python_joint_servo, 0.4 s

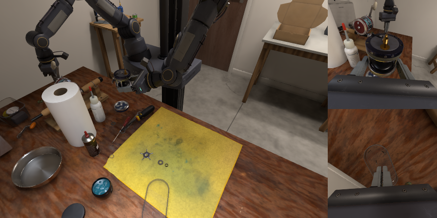R joints -5 43 -14 76 -12 61 44, 563 -263 46, 0 -1 -100, 68 73 -1, 3. L joints 26 26 10 115 62 55 42, 459 124 126, 30 -89 -34, -95 -32 0, 69. Torso joints 529. Base. Camera 898 632 594, -60 -41 -69, -56 83 0
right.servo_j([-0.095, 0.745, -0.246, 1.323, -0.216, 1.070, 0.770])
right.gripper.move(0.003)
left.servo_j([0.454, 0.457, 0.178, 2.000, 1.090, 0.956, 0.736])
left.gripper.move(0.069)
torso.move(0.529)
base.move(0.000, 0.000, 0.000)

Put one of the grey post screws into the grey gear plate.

right.servo_j([-0.172, 0.525, -0.243, 1.417, -0.183, 1.186, 0.828])
right.gripper.move(0.005)
left.servo_j([0.455, 0.456, 0.178, 2.000, 1.091, 0.958, 0.735])
left.gripper.move(0.059)
